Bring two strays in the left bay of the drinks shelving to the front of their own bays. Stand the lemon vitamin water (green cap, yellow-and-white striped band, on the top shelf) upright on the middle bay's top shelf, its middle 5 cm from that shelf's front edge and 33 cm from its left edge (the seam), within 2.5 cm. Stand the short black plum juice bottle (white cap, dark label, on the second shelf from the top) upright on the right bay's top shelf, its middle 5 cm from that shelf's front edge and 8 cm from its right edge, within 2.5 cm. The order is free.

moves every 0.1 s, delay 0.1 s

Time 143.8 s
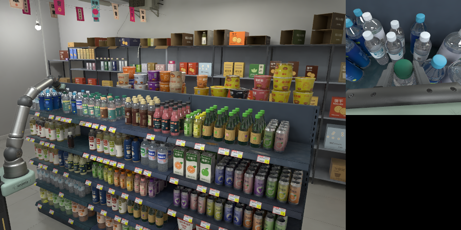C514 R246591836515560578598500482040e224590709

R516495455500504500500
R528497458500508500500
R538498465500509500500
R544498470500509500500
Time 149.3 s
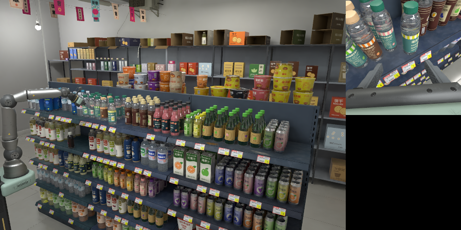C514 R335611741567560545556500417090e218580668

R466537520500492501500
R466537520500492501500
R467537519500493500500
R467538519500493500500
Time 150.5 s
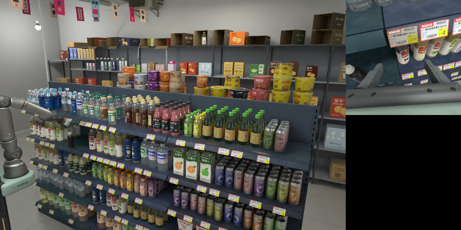C514 R291659765549560563579500439090e213580665

R466537520500493501500
R465537521500492500500
R466537521500491500500
R466537522500490500500
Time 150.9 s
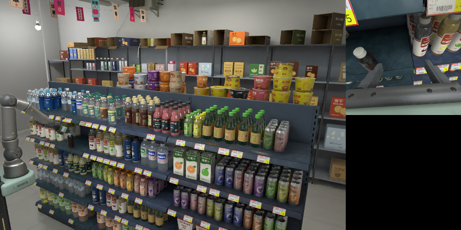C514 R274677775540560569587500450090e219581676

R466537522500490500500
R466537522501490500500
R469534521501491500500
R472531518500492500500
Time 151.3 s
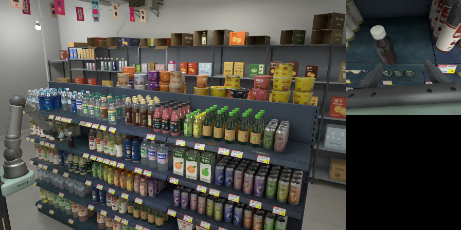C514 R261692784530559575593500462090e224583688

R480523513500494500500e513509525
R487514509501496500500
R494506504501498500500
hold
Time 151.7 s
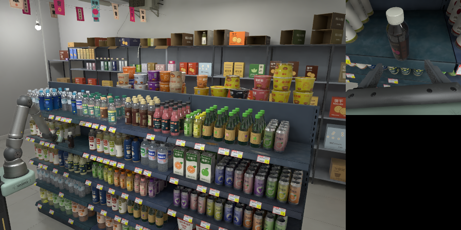C514 R253701789524559577595500470090e229587700

hold
hold
R502502505
R503504512
R506507521
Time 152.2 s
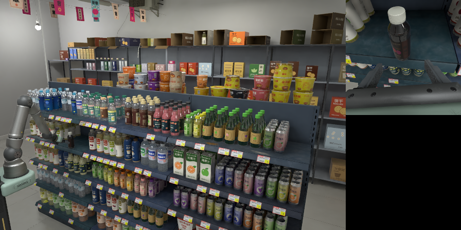C514 R253701791524559577595500470090e230588703

R507508527500499500500
R508508529
R508507528
R507505525
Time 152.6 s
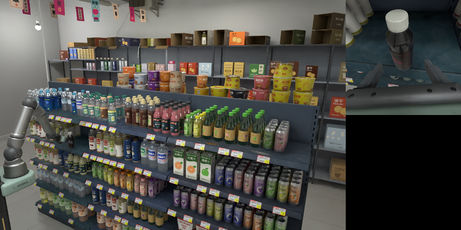C514 R256704801524559577596500471090e233592710

R507504523
R506502518
R504501513
R502501506
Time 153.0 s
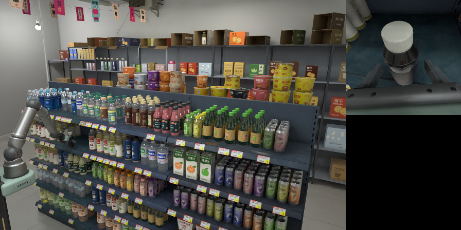C514 R258706811524559577596500471090e235596716

R501500502
hold
R500499500500500500460
R500500500500500500460
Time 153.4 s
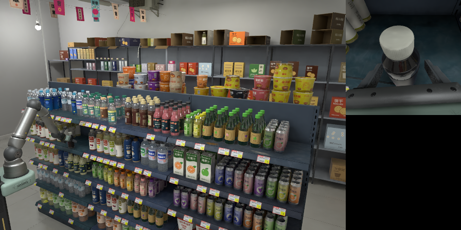C514 R259706813524559577596500471090e235597717

R500500500500500500477
hold
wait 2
R499495497
R497490491
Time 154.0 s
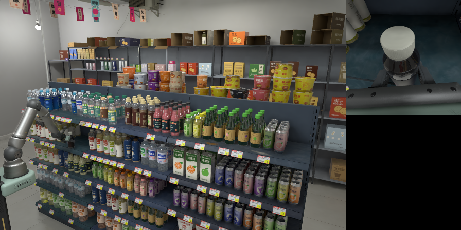C514 R259706813524559577596500471052e235596717

R493491477
R489495463
R490494455
R495490452500501500500
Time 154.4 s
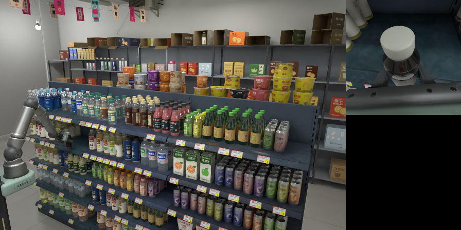C514 R256703800524559577596500471052e232590707

R508483456500506500500
R521475462500512500500
R531470469500515500500
R537467475500515499500
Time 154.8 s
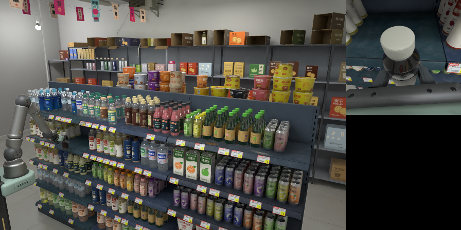C514 R260696784531559575592500462052e227585694

R539466478500514500500
R538466478500514500500
R538466478500514499500
R538467478500513500500
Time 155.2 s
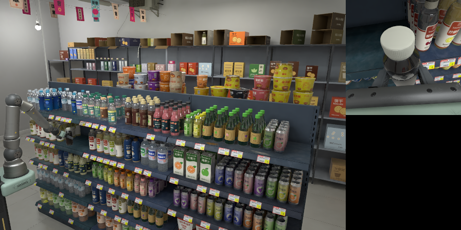C514 R278680772548559565580500440052e219581677

R538466478500508500500
R536466479500503499500
R536466479501502499500
R535467480
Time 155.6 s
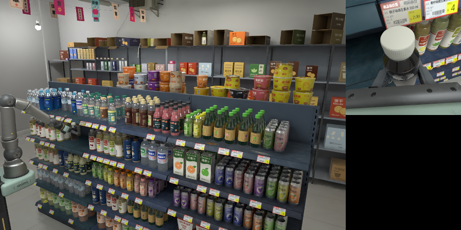C514 R295665763555559559574500432052e216580668

R535467480500501500500
R536467479500502500500
R536467479
R535467479500501499500
